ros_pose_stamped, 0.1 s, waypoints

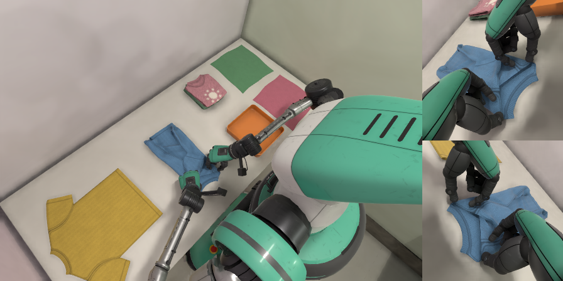R 307 -22 32, -6 9 -99, 82 57 0, 11, tips 15 29 124, 16 65 126, 6 44 74, -10 40 66, -21 39 60. L 305 85 33, -8 -10 -99, -81 58 0, 11, tips 15 -28 124, 15 -65 125, 7 -44 74, -10 -40 66, -21 -39 60. Base. Camera 124 322 992, 26 -39 -88, -71 -69 10
right_pose: {position: {x: 0.3065, y: -0.0225, z: 0.0324}, orientation: {x: -0.463, y: -0.885, z: -0.026, w: 0.049}}
right_gripper: {position: 0.0107}
right_thumb: {thumb_x: 0.0151, thumb_y: 0.0288, thumb_z: 0.1244}
right_index: {index_x: 0.0156, index_y: 0.0652, index_z: 0.1255}
right_middle: {middle_x: 0.0062, middle_y: 0.0437, middle_z: 0.0742}
right_ring: {ring_x: -0.0098, ring_y: 0.0404, ring_z: 0.0661}
right_little: {little_x: -0.0213, little_y: 0.0392, little_z: 0.0596}
left_pose: {position: {x: 0.3053, y: 0.0849, z: 0.0327}, orientation: {x: 0.458, y: -0.887, z: 0.028, w: 0.059}}
left_gripper: {position: 0.0113}
left_thumb: {thumb_x: 0.0149, thumb_y: -0.0281, thumb_z: 0.1241}
left_index: {index_x: 0.0152, index_y: -0.0650, index_z: 0.1251}
left_middle: {middle_x: 0.0066, middle_y: -0.0438, middle_z: 0.0741}
left_ring: {ring_x: -0.0097, ring_y: -0.0400, ring_z: 0.0657}
left_little: {little_x: -0.0214, little_y: -0.0390, little_z: 0.0595}
base: {forward: 0.0000, left: 0.0000, turn_left: 0.000}

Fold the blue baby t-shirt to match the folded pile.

right_pose: {position: {x: 0.3055, y: -0.0214, z: 0.0233}, orientation: {x: -0.463, y: -0.884, z: -0.026, w: 0.049}}
right_gripper: {position: 0.0106}
right_thumb: {thumb_x: 0.0152, thumb_y: 0.0284, thumb_z: 0.1245}
right_index: {index_x: 0.0155, index_y: 0.0655, index_z: 0.1255}
right_middle: {middle_x: 0.0058, middle_y: 0.0438, middle_z: 0.0736}
right_ring: {ring_x: -0.0097, ring_y: 0.0404, ring_z: 0.0651}
right_little: {little_x: -0.0211, little_y: 0.0385, little_z: 0.0596}
left_pose: {position: {x: 0.3061, y: 0.0843, z: 0.0240}, orientation: {x: 0.455, y: -0.888, z: 0.028, w: 0.059}}
left_thumb: {thumb_x: 0.0145, thumb_y: -0.0277, thumb_z: 0.1240}
left_index: {index_x: 0.0150, index_y: -0.0645, index_z: 0.1252}
left_middle: {middle_x: 0.0065, middle_y: -0.0438, middle_z: 0.0734}
left_ring: {ring_x: -0.0098, ring_y: -0.0399, ring_z: 0.0657}
left_little: {little_x: -0.0212, little_y: -0.0391, little_z: 0.0596}
base: {forward: 0.0000, left: 0.0002, turn_left: 0.000}
